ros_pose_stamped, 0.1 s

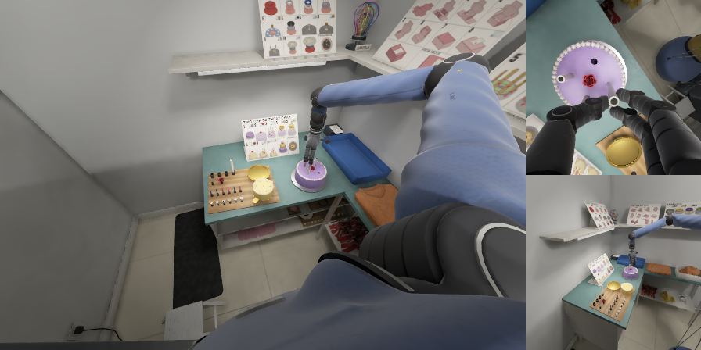R 679 -661 211, -10 5 -99, -56 82 10, 2, tips 0 -16 176, 15 13 178, -15 5 175. Base. Camera 127 -49 911, 60 -32 -73, -48 -88 0
pose: {position: {x: 0.6792, y: -0.6613, z: 0.2106}, orientation: {x: 0.296, y: -0.953, z: -0.040, w: 0.042}}
gripper: {position: 0.0019}
thumb: {thumb_x: 0.0000, thumb_y: -0.0155, thumb_z: 0.1761}
index: {index_x: 0.0152, index_y: 0.0130, index_z: 0.1783}
middle: {middle_x: -0.0152, middle_y: 0.0048, middle_z: 0.1754}
base: {forward: 0.0000, left: 0.0000, turn_left: 0.000}

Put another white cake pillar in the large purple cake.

pose: {position: {x: 0.6790, y: -0.6607, z: 0.2057}, orientation: {x: 0.296, y: -0.953, z: -0.040, w: 0.042}}
gripper: {position: 0.0000}
thumb: {thumb_x: 0.0000, thumb_y: -0.0105, thumb_z: 0.1741}
index: {index_x: 0.0152, index_y: 0.0050, index_z: 0.1753}
middle: {middle_x: -0.0152, middle_y: 0.0048, middle_z: 0.1764}
